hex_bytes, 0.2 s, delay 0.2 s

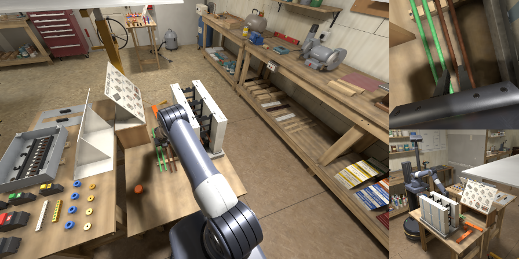R -203 844 637, -10 95 29, 95 0 32, 21. Base. Head -20 47. Camera 920, 0 73 68, 100 0 0

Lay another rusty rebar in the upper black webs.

8018098EE800800800D03800800800800800
